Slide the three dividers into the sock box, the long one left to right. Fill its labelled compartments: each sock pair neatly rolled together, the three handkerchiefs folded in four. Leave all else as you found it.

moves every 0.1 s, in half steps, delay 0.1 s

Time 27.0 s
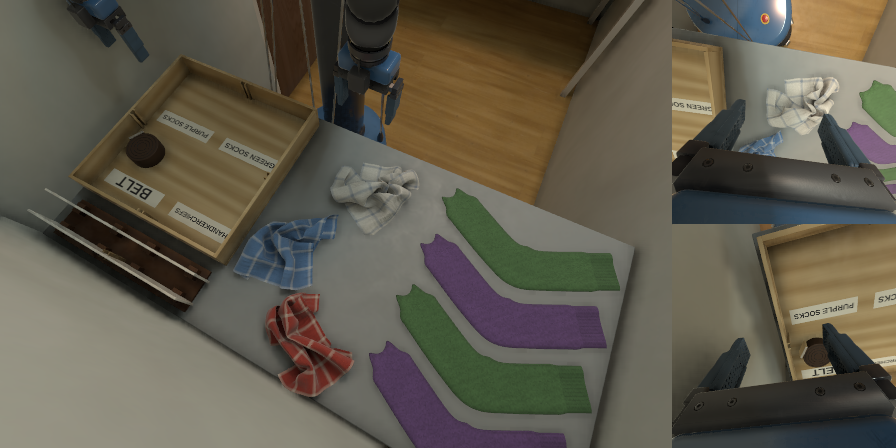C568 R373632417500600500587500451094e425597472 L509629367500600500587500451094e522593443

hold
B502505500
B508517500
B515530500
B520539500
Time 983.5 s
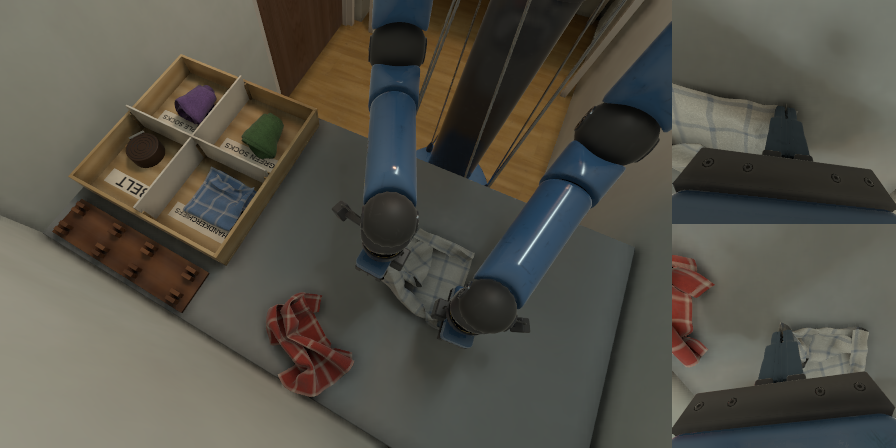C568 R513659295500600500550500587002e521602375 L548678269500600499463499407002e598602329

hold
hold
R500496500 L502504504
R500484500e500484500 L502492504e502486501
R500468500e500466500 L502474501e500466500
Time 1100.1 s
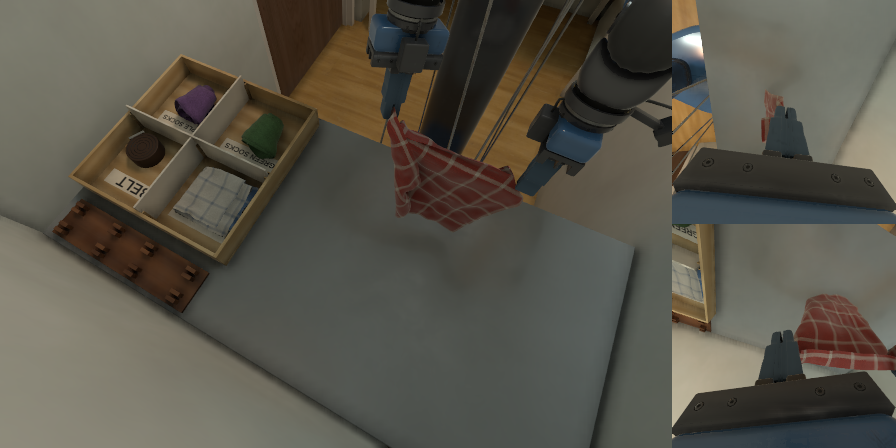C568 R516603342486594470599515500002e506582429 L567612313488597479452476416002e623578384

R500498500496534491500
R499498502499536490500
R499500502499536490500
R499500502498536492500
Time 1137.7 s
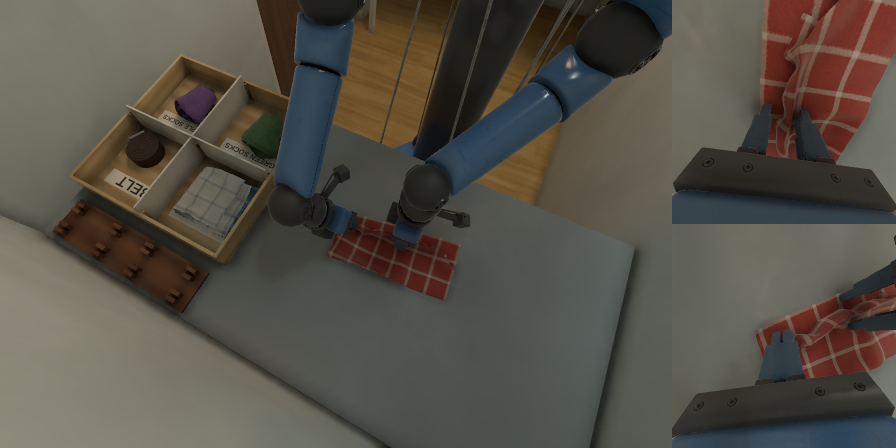C568 R502673325546586522581469450002e494570369 L529676315497600498462497408033e593583354

hold
L500502500
L499504502500498500500
L499504502
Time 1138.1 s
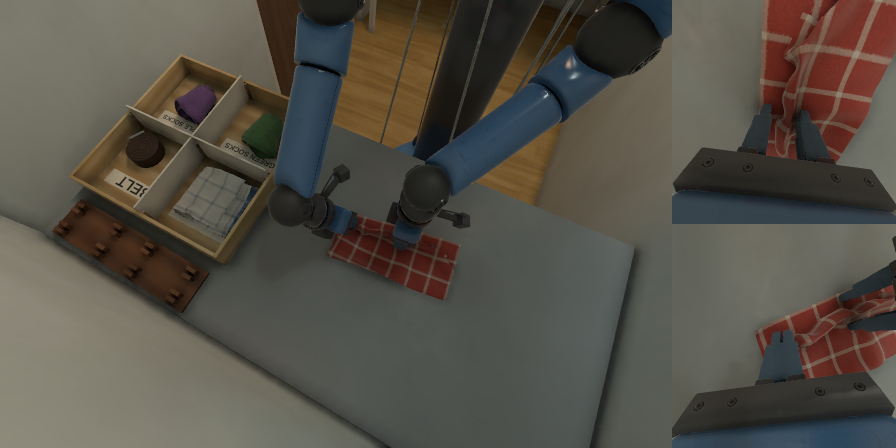C568 R502673325546586522581469450002e494570369 L529676315497600498462497407033e592583354

L500504500
L500504500
L498504499500500500507
L498504496
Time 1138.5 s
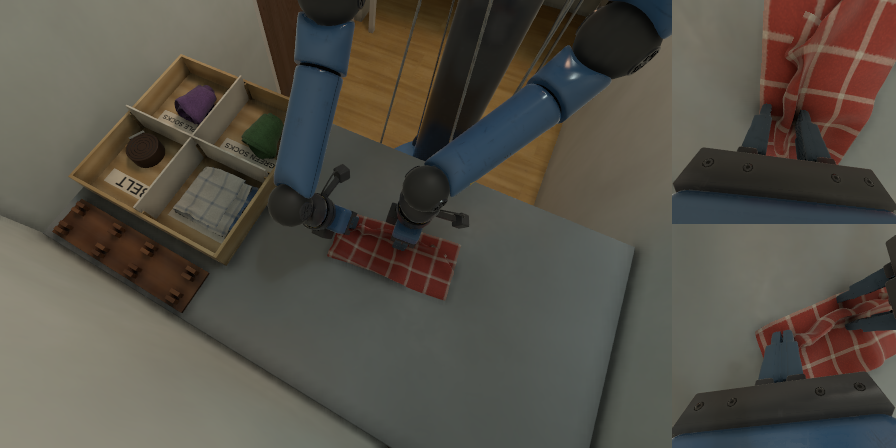C568 R502673325546586522581469450002e494570369 L529677315497600498463497407033e592583354

L497504494500500500515
L498506492
L498506492500500500523
L499504495
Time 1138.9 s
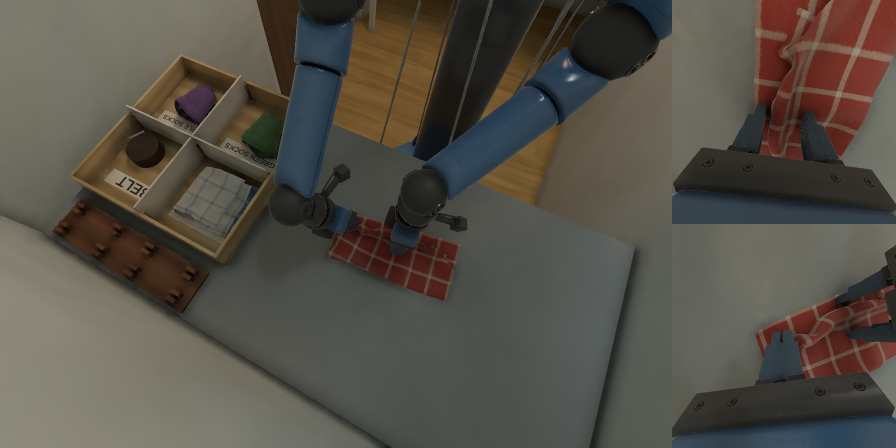C568 R502673325546586522581469450002e494570369 L528677314497600499463498407056e590582352

L500504496
L500504496
L500504496499500502497
L501504498499500502509
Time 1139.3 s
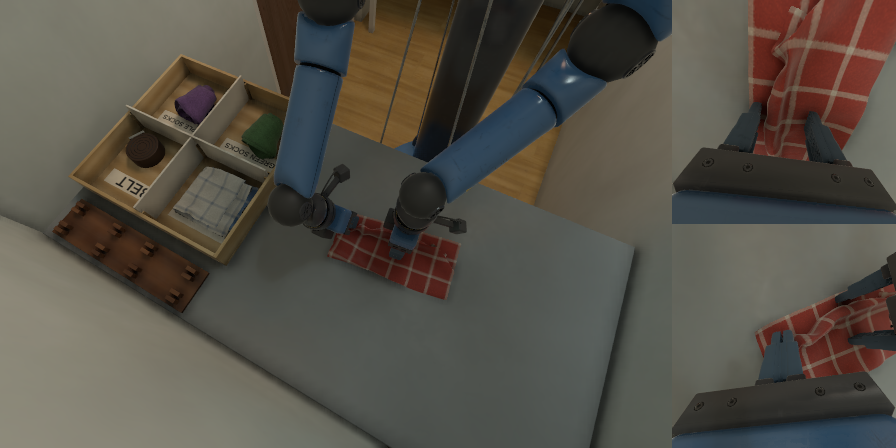C568 R502673325546586522581469450002e494570369 L528677313497600499463498407057e589582352

hold
L501504498498500499490
hold
L500504500499500502500
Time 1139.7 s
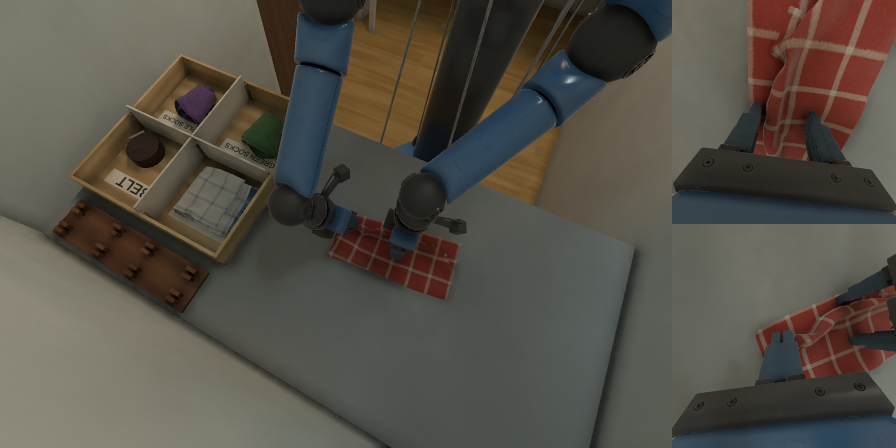C568 R502673325546586522581469450002e494570369 L528677313498600499463498407056e589582351

hold
hold
L501504498500500500509
hold
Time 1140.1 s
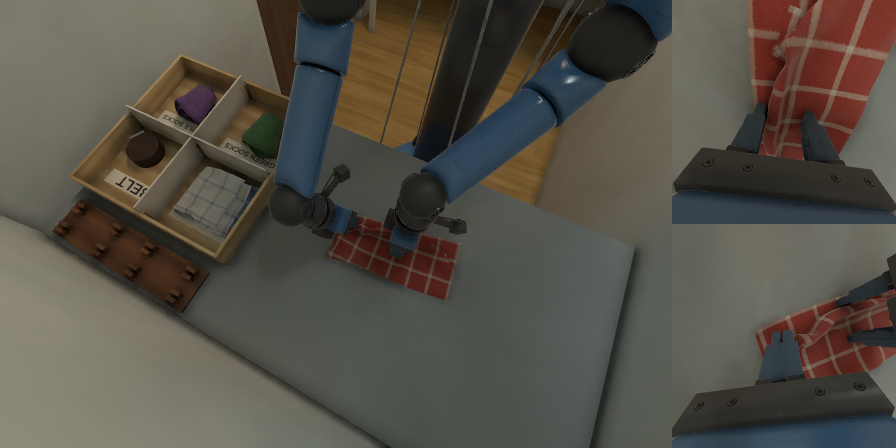C568 R502673325546586522581469450002e494570369 L528677313497600500463498407047e589582351

hold
L502504501497500501500
L503504502
hold
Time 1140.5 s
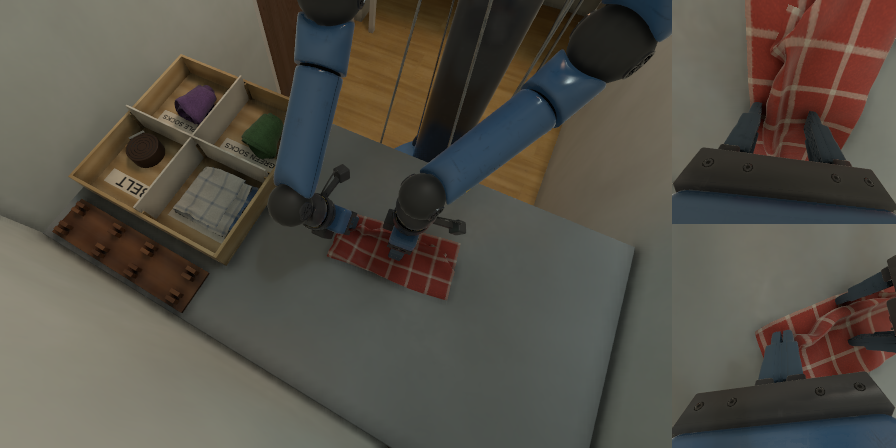C568 R502673325546586522581469450002e494570369 L528677313497600499462498407056e589582352

hold
L503492502
L505478503
L503470502
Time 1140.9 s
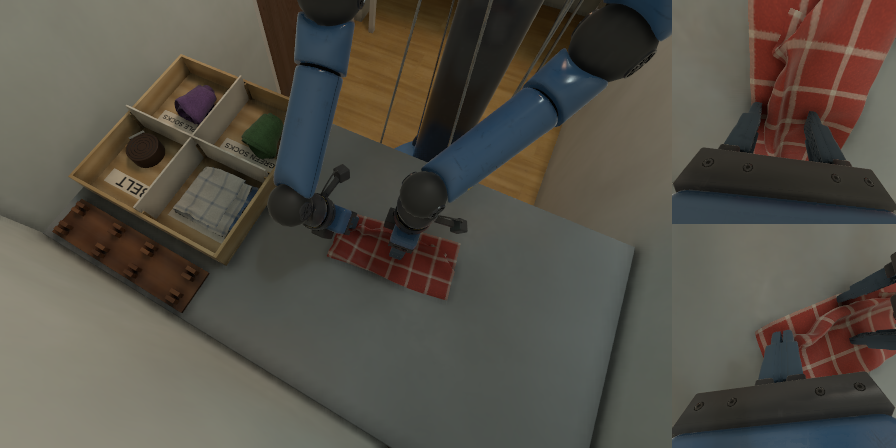C568 R502673325546586522581469450002e494570369 L528675313497600499463497407056e591582353

L504474505502498501497
L503478506502486501500
L503484506500472500500
L504486509501466498496
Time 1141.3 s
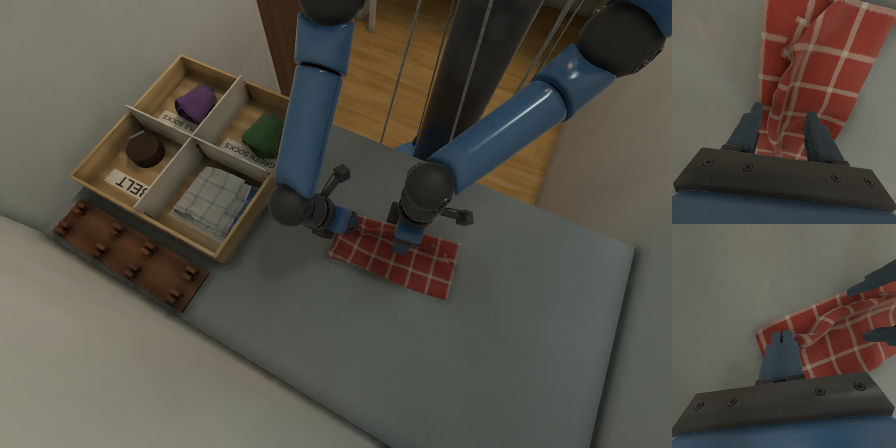C568 R502673325546586522581469450002e494570369 L529670314497600499473498404053e594583355

L503486511503464499494
L504488514502464501500
L503492515500464500497
L504494514501464498500
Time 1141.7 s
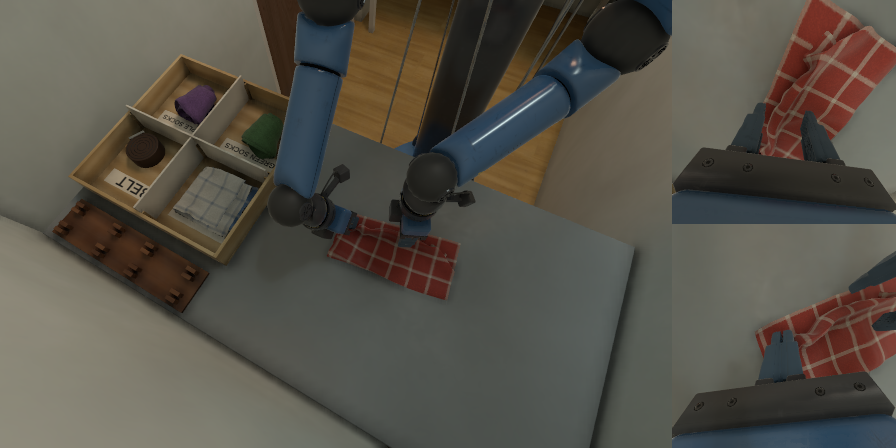C568 R502673325546586522581469450002e494570369 L530668317497600499500499400044e596583356

L503494511502464501500
L501498510502464501500
L501500510500466500500
L501502510500466500500
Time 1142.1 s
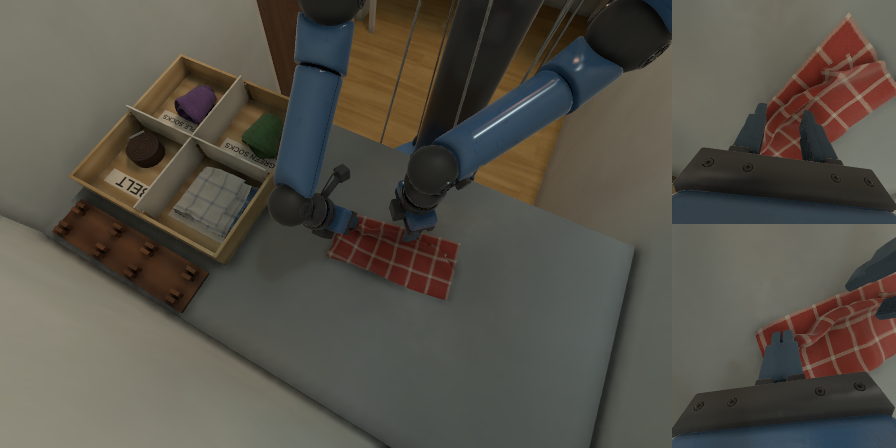C568 R502673325546586522581469450002e494570369 L530667319497600499527499404044e598583357

L503502511500466500496
L503502511500466500500
L501504510500466500495
L501504510500466500500
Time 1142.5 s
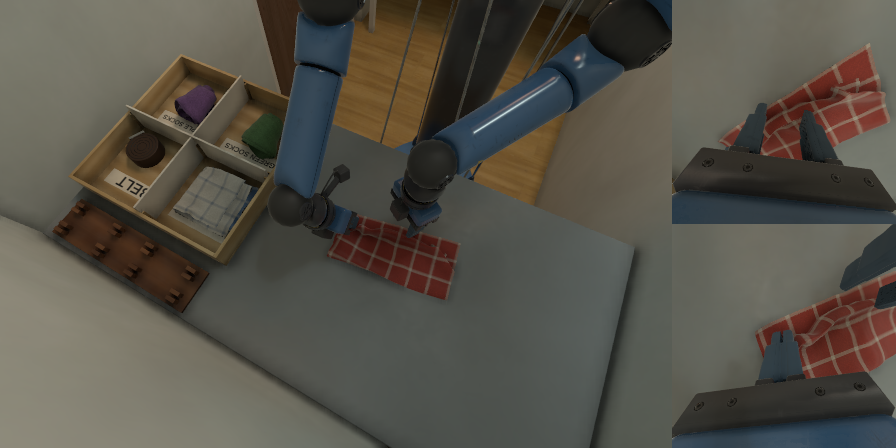C568 R502673325546586522581469450002e494570369 L530668321498600498552499414039e599583358

L501504510500466500500
L500506507500466500500
L500506507500466500497
L500506507500466500500
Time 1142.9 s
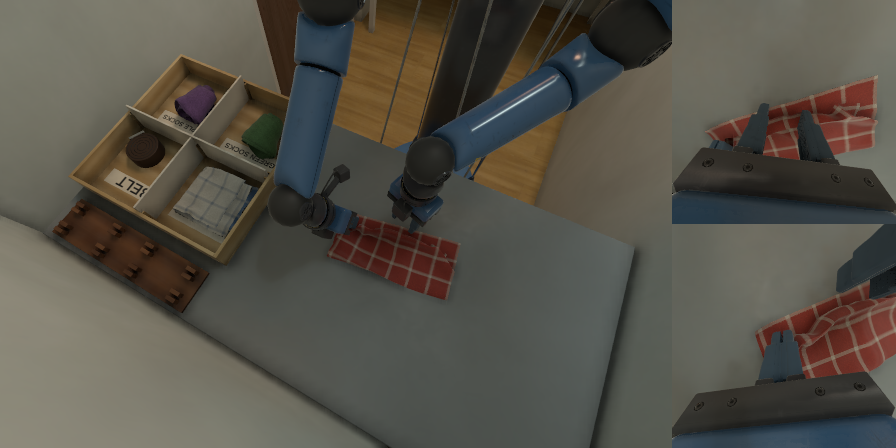C568 R502673325546586522581469450002e494570369 L531669323499600497572499431036e599583358

L502506508500468500500
L500508507500468500500
L501508505502466501500
L501508503502466501500
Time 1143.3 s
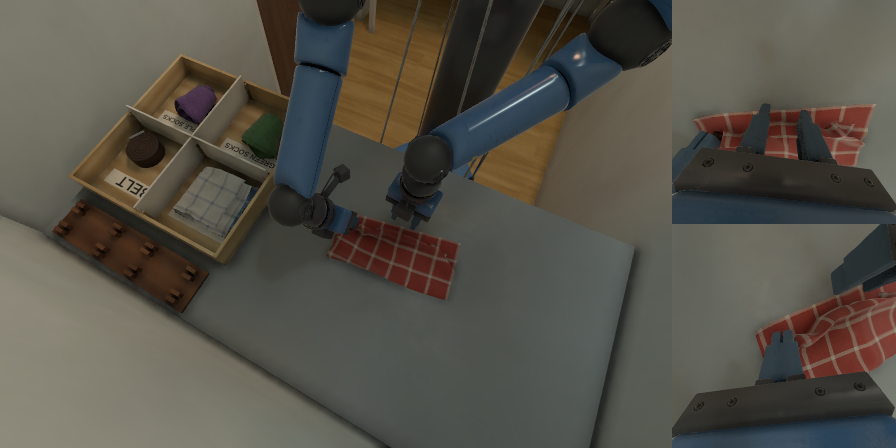C568 R502673325546586522581469450002e494570369 L531671325499600497588500452036e599583358

L502510501500468500497
L500512500500478500500
L500516500500492500500
L500520500
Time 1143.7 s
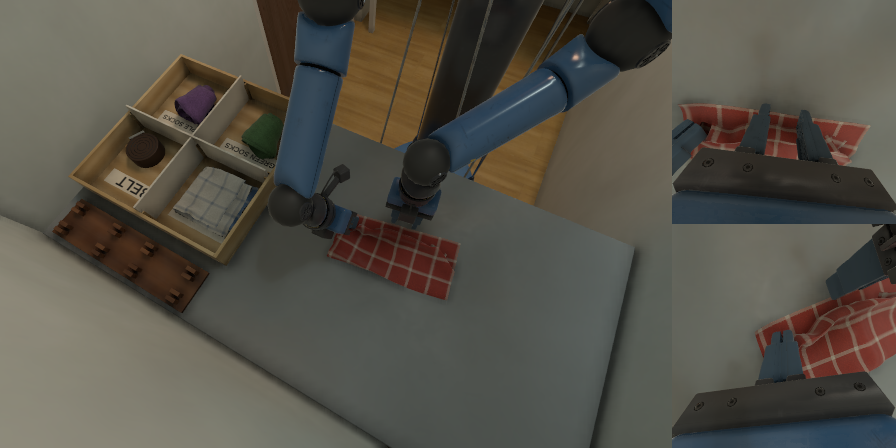C568 R502673325546586522581469450002e494570369 L531674325499600498594500467033e598583358

L502522501
L500516500
hold
hold
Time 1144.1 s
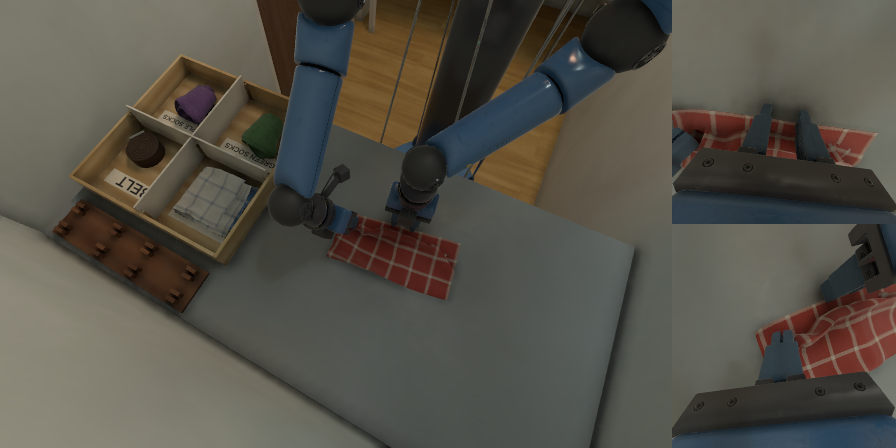C568 R502673325546586522581469450002e494570369 L531677325500600497594500466033e596583357

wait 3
L500494500
L498490499
L495492497
L495496497
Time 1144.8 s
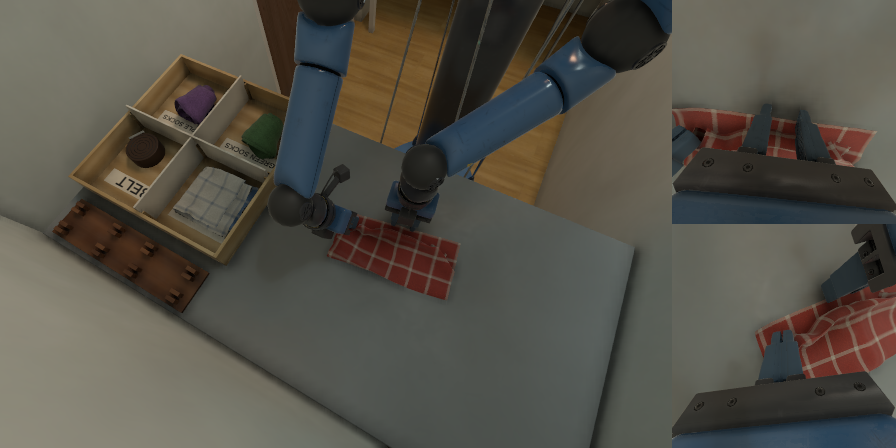C568 R502673325546586522581469450002e494570369 L531676325500600498594500466033e596583357

L495500497
L497500498
L499502497
L501504498
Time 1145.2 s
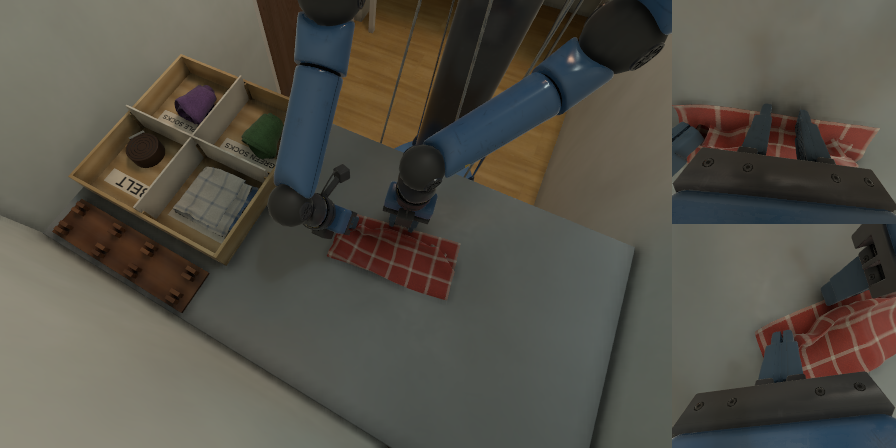C568 R502673325546586522581469450002e494570369 L530676324500600497594500466033e595583357

L500504500
hold
hold
hold
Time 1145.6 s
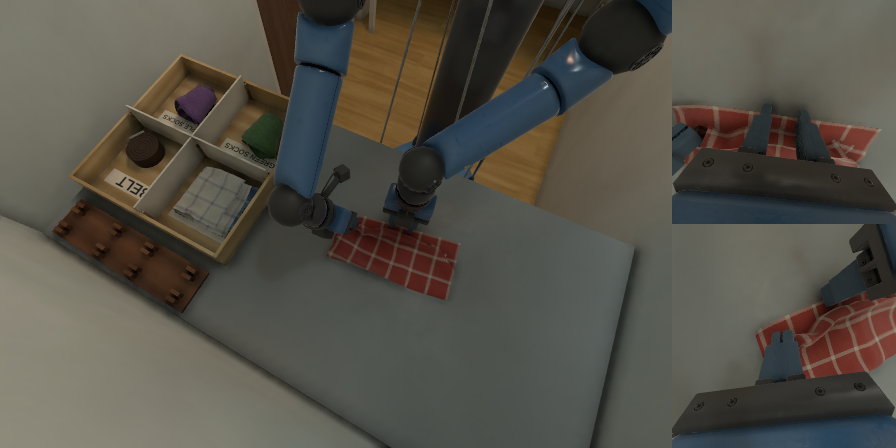C568 R502673325546586522581469450002e494570369 L530676324500600497594500466033e595583356

L500500500499500502500
L500502500
L500504500
L500504500
L500504500
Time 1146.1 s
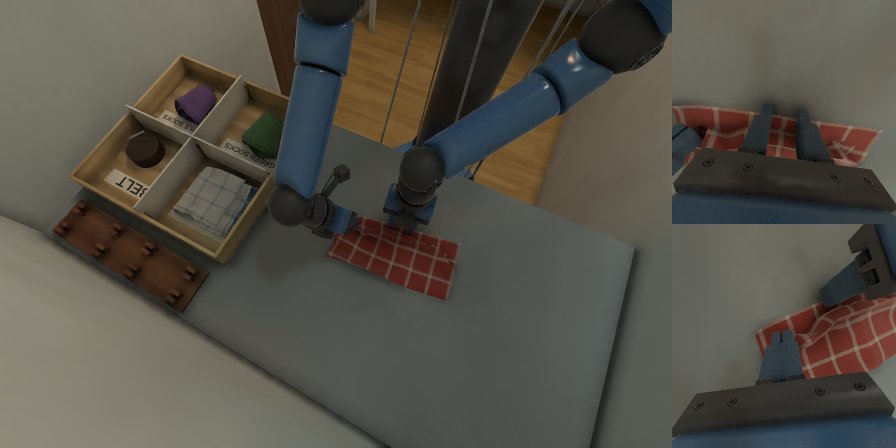C568 R502673325546586522581469450002e494570369 L530677324499600497594500466033e595583357

L500506500
L500506500
L502506501
L503506499500500500493
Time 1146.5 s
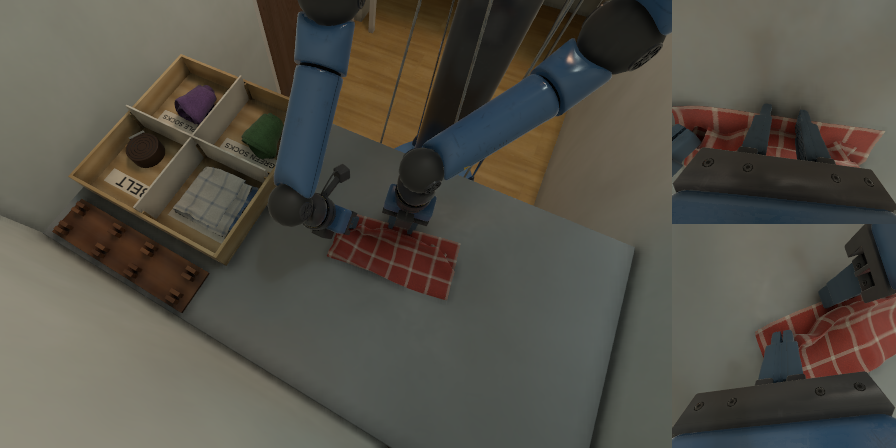C568 R502673325546586522581469450002e494570369 L530678324499600497594500466033e595583356

L505506499
L508506498500500500490
L510506499500500500490
L510506499500500500490
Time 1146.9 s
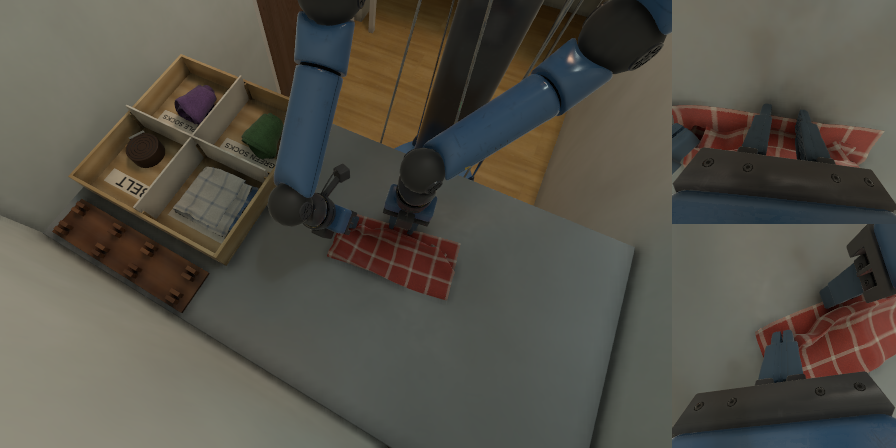C568 R502673325546586522581469450002e494570369 L530678323499600497594500466024e595583357

L510504499502500501490
L512506500503500499490
L511506497501500498494
L511506497500500500495
